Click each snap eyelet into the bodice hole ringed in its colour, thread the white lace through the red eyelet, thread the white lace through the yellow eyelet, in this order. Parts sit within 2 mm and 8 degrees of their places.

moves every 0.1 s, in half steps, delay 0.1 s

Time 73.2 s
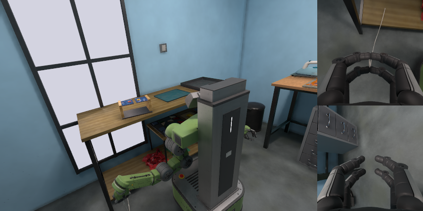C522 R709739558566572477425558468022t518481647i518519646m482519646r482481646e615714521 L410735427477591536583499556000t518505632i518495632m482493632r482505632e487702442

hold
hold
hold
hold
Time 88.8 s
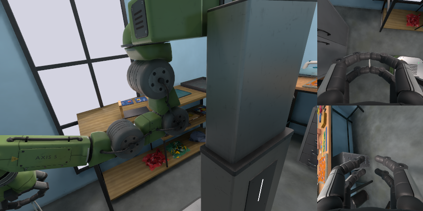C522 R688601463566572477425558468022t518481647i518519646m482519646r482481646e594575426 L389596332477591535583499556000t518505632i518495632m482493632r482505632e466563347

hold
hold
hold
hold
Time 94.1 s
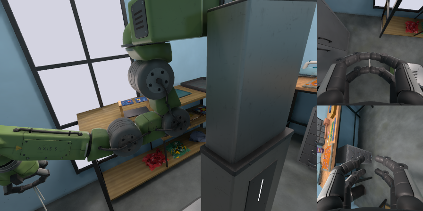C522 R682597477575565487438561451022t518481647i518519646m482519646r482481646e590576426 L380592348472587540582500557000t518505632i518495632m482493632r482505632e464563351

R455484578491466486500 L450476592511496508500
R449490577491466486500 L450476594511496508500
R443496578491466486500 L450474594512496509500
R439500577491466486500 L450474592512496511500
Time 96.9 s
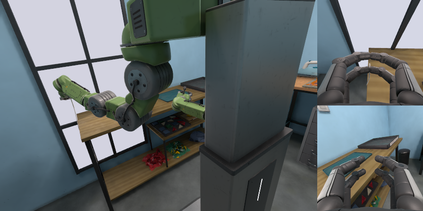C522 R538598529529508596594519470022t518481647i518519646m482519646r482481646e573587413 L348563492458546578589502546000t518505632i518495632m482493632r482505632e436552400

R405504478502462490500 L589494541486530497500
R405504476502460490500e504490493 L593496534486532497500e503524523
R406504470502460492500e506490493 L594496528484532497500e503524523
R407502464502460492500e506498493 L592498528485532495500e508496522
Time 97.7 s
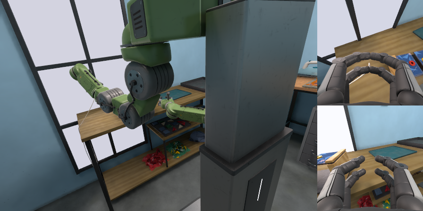C522 R495599514473504596596506526022t518481647i518519646m482519646r482481646e575586411 L389563507497565576600503501000t518505632i518495632m482493632r482505632e442551409

R420502453503462495500 L583498526486528497500
R424500453503464496500 L577500522486524497500
R430500455503466496500 L570498519488522499500
R440500457503468496500 L564498516490520500500
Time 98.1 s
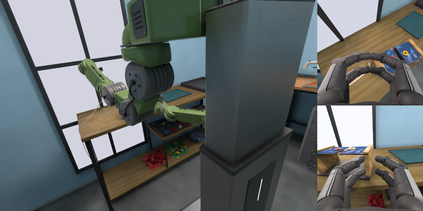C522 R477600504449504586586502551022t518481647i518519646m482519646r482481646e575586411 L406563512511572569598501483000t518505632i518495632m482493632r482505632e446546414

R454500466500476498500 L557500512492518500500
R470500477500484498500 L553502511491516502500
R486498491 L549502510491514502500
R498498498500496500500 L547500510493514503500
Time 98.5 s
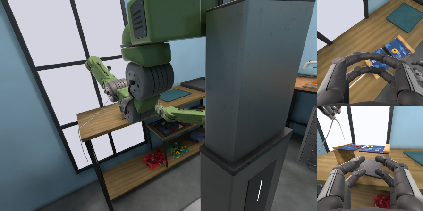C522 R469600498439504579579500561022t518481647i518519646m482519646r482481646e574586411 L417564515518576562596501471000t518505632i518495632m482493632r482505632e449543417

L545500509494514501500
L545502509494514501500
L545502509493514503500
L543502507493512503500
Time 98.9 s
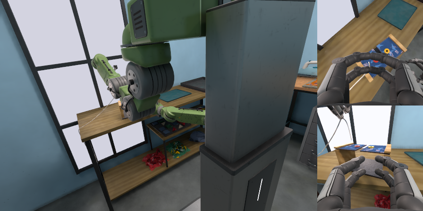C522 R469600498438504579579500562022t518481647i518519646m482519646r482481646e574586411 L427565517523579556592501461000t518505632i518495632m482493632r482505632e452540421

L540500506493510503500
L534500505494510501500
L520498504
L508498500
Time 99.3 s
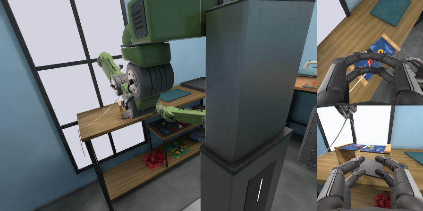C522 R469600498438504579579500562022t518481647i518519646m482519646r482481646e574586411 L434565518526582551589500455000t518505632i518495632m482493632r482505632e454538423

hold
R500498498
L500498498
hold
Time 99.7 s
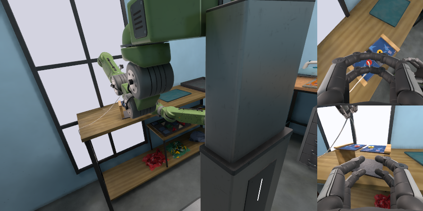C522 R469600498438504579579500562022t518481647i518519646m482519646r482481646e574586411 L434565518526582551589500455000t518505632i518495632m482493632r482505632e455538423

hold
hold
hold
hold
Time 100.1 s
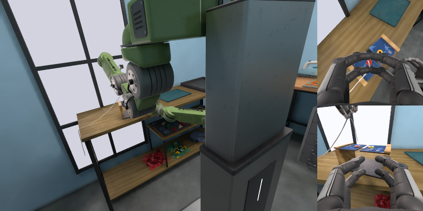C522 R469600498438504579579500562022t518481647i518519646m482519646r482481646e574586411 L434565518526582551589500455000t518505632i518495632m482493632r482505632e455538423

hold
hold
hold
hold
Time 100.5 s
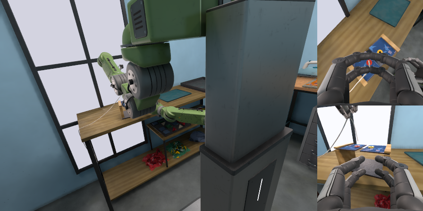C522 R469600498438504579579500562022t518481647i518519646m482519646r482481646e574586411 L434565518526582551589500455000t518505632i518495632m482493632r482505632e455538423

hold
hold
hold
hold
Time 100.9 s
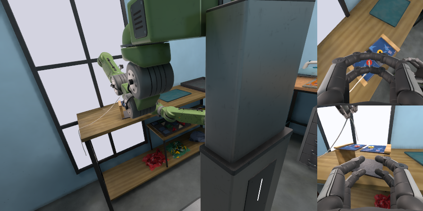C522 R469600498438504579579500562022t518481647i518519646m482519646r482481646e574586411 L434565518526582551589500455000t518505632i518495632m482493632r482505632e455538423

hold
hold
hold
hold
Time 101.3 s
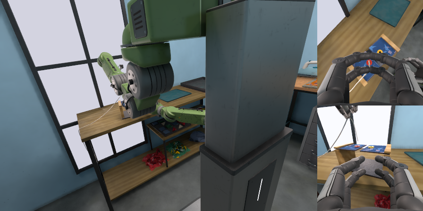C522 R469600498438504579579500562022t518481647i518519646m482519646r482481646e574586411 L434565518526582551589500455000t518505632i518495632m482493632r482505632e455538423

hold
hold
hold
hold
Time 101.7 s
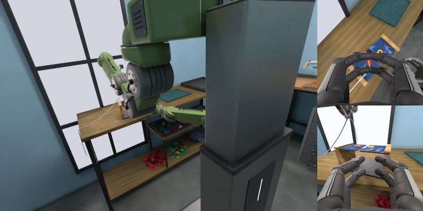C522 R469600498438504579579500562022t518481647i518519646m482519646r482481646e574586411 L434565518526582551589500455000t518505632i518495632m482493632r482505632e455538423

hold
hold
hold
hold
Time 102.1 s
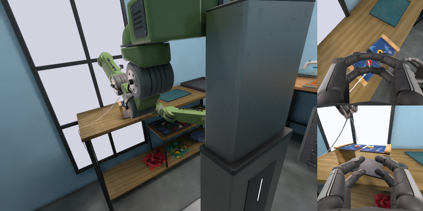C522 R469600498438504579579500562022t518481647i518519646m482519646r482481646e574586411 L434565518526582551589500455000t518505632i518495632m482493632r482505632e455538423

hold
hold
hold
hold
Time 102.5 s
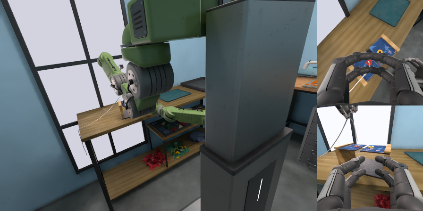C522 R469600498438504579579500562022t518481647i518519646m482519646r482481646e574586411 L434565518526582551589500455000t518505632i518495632m482493632r482505632e455538423

hold
hold
hold
hold
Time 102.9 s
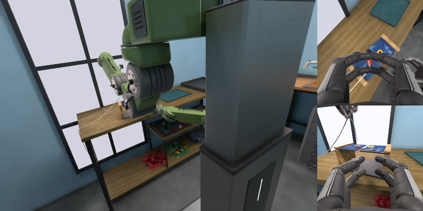C522 R469600498438504579579500562022t518481647i518519646m482519646r482481646e574586411 L434565518526582551589500455000t518505632i518495632m482493632r482505632e455538423

hold
hold
hold
hold
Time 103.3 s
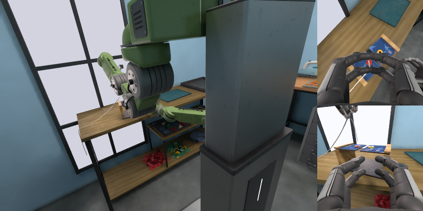C522 R469600498438504579579500562022t518481647i518519646m482519646r482481646e574586411 L434565518526582551589500455000t518505632i518495632m482493632r482505632e455538423

hold
hold
hold
hold
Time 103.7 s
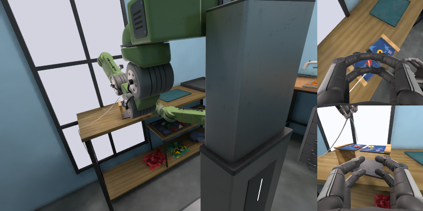C522 R469600498438504579579500562022t518481647i518519646m482519646r482481646e574586411 L434565518526582551589500455000t518505632i518495632m482493632r482505632e455538423

hold
hold
hold
hold
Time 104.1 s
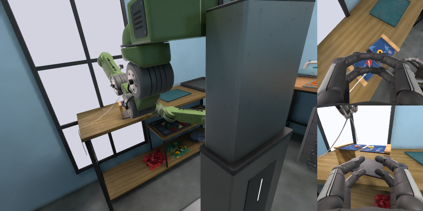C522 R469600498438504579579500562022t518481647i518519646m482519646r482481646e574586411 L434565518526582551589500455000t518505632i518495632m482493632r482505632e455538423

hold
hold
hold
hold
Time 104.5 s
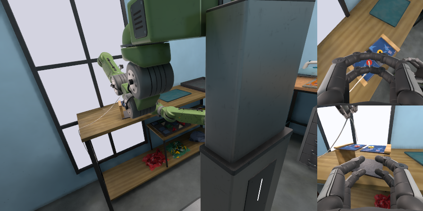C522 R469600498438504579579500562022t518481647i518519646m482519646r482481646e574586411 L434565518526582551589500455000t518505632i518495632m482493632r482505632e455538423

hold
hold
hold
hold
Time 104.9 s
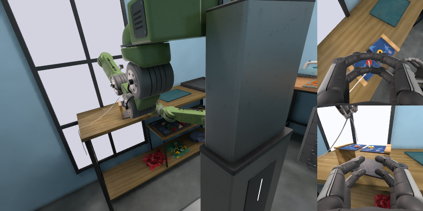C522 R469600498438504579579500562022t518481647i518519646m482519646r482481646e574586411 L434565518526582551589500455000t518505632i518495632m482493632r482505632e455538423

hold
hold
hold
hold
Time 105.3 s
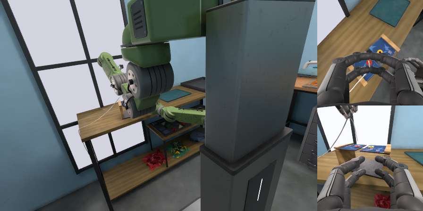C522 R469600498438504579579500562022t518481647i518519646m482519646r482481646e574586411 L434565518526582551589500455000t518505632i518495632m482493632r482505632e455538423

hold
hold
hold
hold
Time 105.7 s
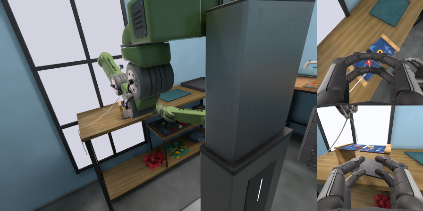C522 R469600498438504579579500562022t518481647i518519646m482519646r482481646e574586411 L434565518526582551589500455000t518505632i518495632m482493632r482505632e455538423

hold
hold
hold
hold
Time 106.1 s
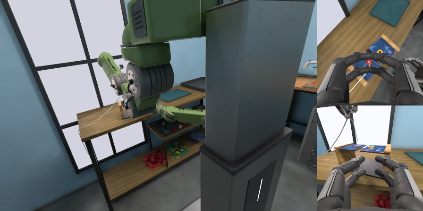C522 R469600498438504579579500562022t518481647i518519646m482519646r482481646e574586411 L434565518526582551589500455000t518505632i518495632m482493632r482505632e455538423

hold
hold
hold
hold
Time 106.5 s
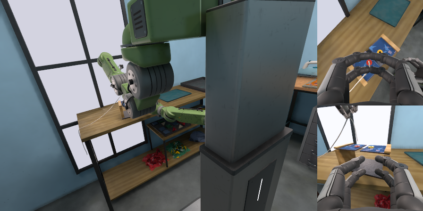C522 R469600498438504579579500562022t518481647i518519646m482519646r482481646e574586411 L434565518526582551589500455000t518505632i518495632m482493632r482505632e455538423

hold
hold
hold
hold
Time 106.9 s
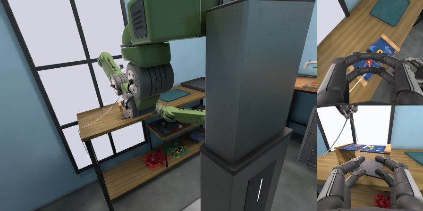C522 R469600498438504579579500562022t518481647i518519646m482519646r482481646e574586411 L434565518526582551589500455000t518505632i518495632m482493632r482505632e455538423

hold
hold
hold
hold
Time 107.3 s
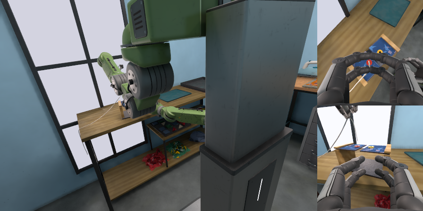C522 R469600498438504579579500562022t518481647i518519646m482519646r482481646e574586411 L434565518526582551589500455000t518505632i518495632m482493632r482505632e455538423

hold
hold
hold
hold
hold
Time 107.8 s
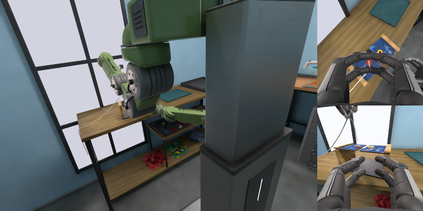C522 R469600498438504579579500562022t518481647i518519646m482519646r482481646e574586411 L434565518526582551589500455000t518505632i518495632m482493632r482505632e455538423

hold
hold
hold
hold
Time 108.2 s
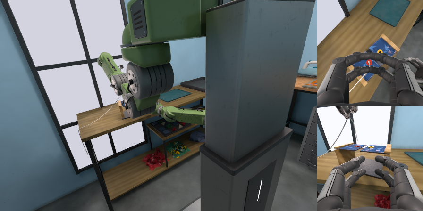C522 R469600498438504579579500562022t518481647i518519646m482519646r482481646e574586411 L434565518526582551589500455000t518505632i518495632m482493632r482505632e455538423

hold
hold
hold
hold
hold
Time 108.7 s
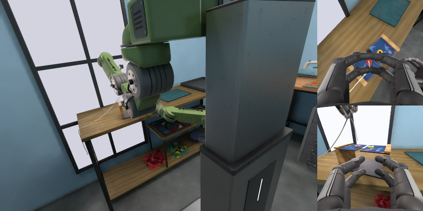C522 R469600498438504579579500562022t518481647i518519646m482519646r482481646e574586411 L434565518526582551589500455000t518505632i518495632m482493632r482505632e455538423

hold
hold
hold
hold
hold
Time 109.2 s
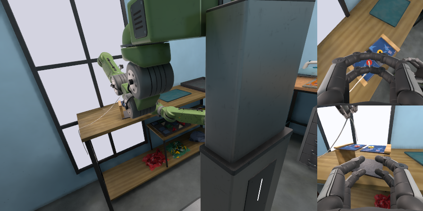C522 R469600498438504579579500562022t518481647i518519646m482519646r482481646e574586411 L434565518526582551589500455000t518505632i518495632m482493632r482505632e455538423

hold
hold
hold
hold
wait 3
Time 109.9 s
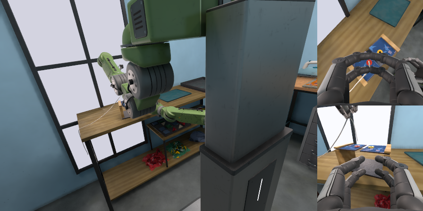C522 R469600498438504579579500562022t518481647i518519646m482519646r482481646e574586411 L434565518526582551589500455000t518505632i518495632m482493632r482505632e455538423

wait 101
L501502496
L501508496
L501510494
L501508494
L499508494
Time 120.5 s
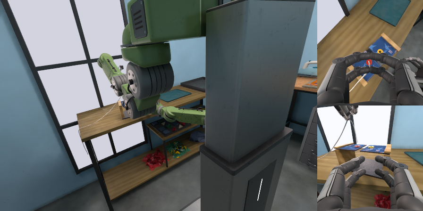C522 R469600498438504579579500562022t518481647i518519646m482519646r482481646e574586411 L434567518526582551589500455000t518505632i518495632m482493632r482505632e455540422

L499510494
L501510496
L503512496
L503516496
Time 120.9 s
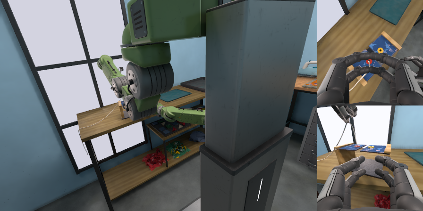C522 R469600498438504579579500562022t518481647i518519646m482519646r482481646e574586411 L433569517526582551589500455000t518505632i518495632m482493632r482505632e455541422

L502516498e500516500
L500520498e500518502
R502500498e498500502 L502524498e500520500
Re500502500 L502530498e500508500
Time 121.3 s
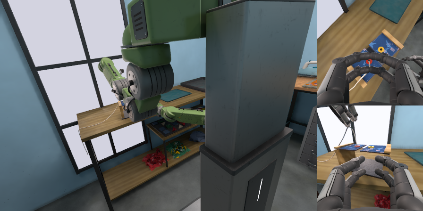C522 R469600498438504579579500562022t518481647i518519646m482519646r482481646e574586411 L433574517526582551589500455000t518505632i518495632m482493632r482505632e455546421

L502536498
L502540500
L503538507
L504536511
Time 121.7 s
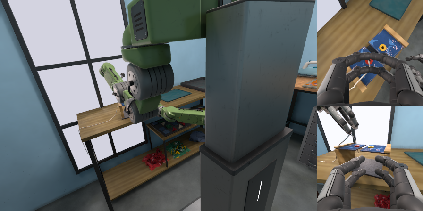C522 R469600498438504579579500562022t518481647i518519646m482519646r482481646e575587411 L434582517526582551589499455000t518505632i518495632m482493632r482505632e455549421

L505536513
L505532513
L504524511
L503512507
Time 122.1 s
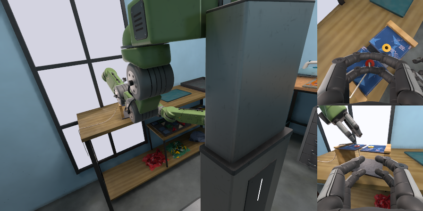C522 R469600498438504579579500562022t518481647i518519646m482519646r482481646e575587411 L434589520527582551589499455000t518505632i518495632m482493632r482505632e456551422

L502504500
hold
hold
hold
